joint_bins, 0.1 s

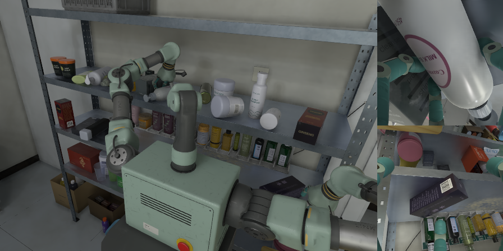R joints 25 105 -25 138 117 -67 -15, 329 -356 1146, 29 25 -92, 22 92 32, 118, tips 0 -67 147, 58 33 147, -58 34 147. L joints 129 40 -107 69 137 -132 142, 577 416 1392, 24 34 -91, -25 -88 -40, 54, tips 0 55 146, 15 -19 142, -17 -19 143. Torso joints 499. Base. Camera -424 -222 1766, 81 39 -44, 45 -89 5

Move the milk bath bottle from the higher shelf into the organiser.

128 128 128 128 128 128 128 212 128 128 128 128 128 128 128 128 128 129 129 129 133 127 128 127 70 128 128 128 128 128 128 127 128 128 128 128 128 128
